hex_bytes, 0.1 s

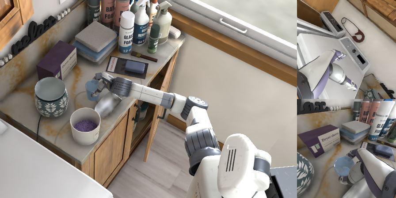R -87 1327 1074, -57 82 1, 2 0 100, 62, tips 15 9 124, 23 85 126, 7 85 125, -10 40 61, -21 40 55. L -62 1034 360, -50 19 85, 86 -5 51, 96, tips 15 12 123, 21 -106 124, 4 -106 125, -13 -107 122, -28 -104 102. Base. Camera 1387, 10 79 61, 99 -12 0

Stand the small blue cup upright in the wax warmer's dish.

80080080080080080082680080080080080080080080080080180B7E4800800800800800800800800800000800800800800800800800800800800800800800800800800800800
